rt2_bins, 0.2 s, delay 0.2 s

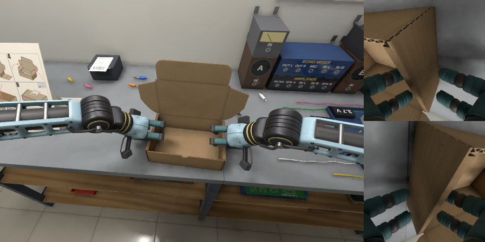R 455 -96 41, 38 45 -81, -17 89 41, 36, tips 19 -26 110, 19 26 111, -19 25 110, -19 -26 110. L 464 116 41, 36 -47 -81, 23 88 -41, 36, tips 19 25 109, 19 -27 111, -19 -24 109, -19 25 109. Base. Head 4 50. Camera 132 6 514, 64 4 -77, 7 -100 0

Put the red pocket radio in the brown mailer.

0 114 107 153 101 141 165 97 128 128 128 128 128 129 128 129 128 128 128 128 111 146 153 155 138 98 102 128 128 128 128 126 128 128 128 128 128 129 128 128 128 128 128 128
